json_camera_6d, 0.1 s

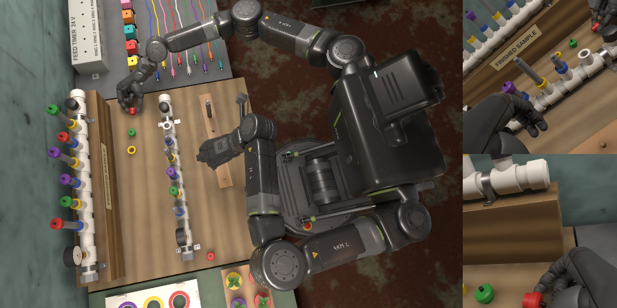R -341 -154 1056, 1 89 46, -100 1 0, 11, tips 15 27 124, 16 63 125, 7 44 72, -10 40 64, -21 39 57. L -43 2 914, -1 28 96, 98 -18 6, 40, tips 15 -19 124, 24 -74 125, 6 -75 126, -10 -40 66, -21 -39 59. Base. Camera 991, 0 -28 -96
{"right": {"position": [-0.341, -0.154, 1.056], "rotation": [0.005, 0.458, -0.889, -1.000, 0.008, -0.001], "gripper": 0.011, "thumb": [0.015, 0.027, 0.124], "index": [0.016, 0.063, 0.125], "middle": [0.007, 0.044, 0.072], "ring": [-0.010, 0.040, 0.064], "little": [-0.021, 0.039, 0.057]}, "left": {"position": [-0.043, 0.002, 0.914], "rotation": [-0.192, -0.943, 0.272, 0.981, -0.182, 0.062], "gripper": 0.040, "thumb": [0.015, -0.019, 0.124], "index": [0.024, -0.074, 0.125], "middle": [0.006, -0.075, 0.126], "ring": [-0.010, -0.040, 0.066], "little": [-0.021, -0.039, 0.059]}, "base": [0.000, 0.000, 0.000]}

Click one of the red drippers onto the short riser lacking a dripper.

{"right": {"position": [-0.341, -0.157, 1.047], "rotation": [-0.009, 0.591, -0.807, -1.000, 0.001, 0.012], "gripper": 0.000, "thumb": [0.016, 0.040, 0.121], "index": [0.017, 0.052, 0.122], "middle": [0.007, 0.044, 0.069], "ring": [-0.010, 0.040, 0.061], "little": [-0.020, 0.039, 0.054]}, "left": {"position": [-0.043, 0.002, 0.913], "rotation": [-0.192, -0.943, 0.272, 0.981, -0.182, 0.062], "gripper": 0.040, "thumb": [0.015, -0.019, 0.125], "index": [0.024, -0.075, 0.125], "middle": [0.006, -0.075, 0.126], "ring": [-0.010, -0.040, 0.067], "little": [-0.021, -0.039, 0.059]}, "base": [0.000, 0.000, 0.000]}
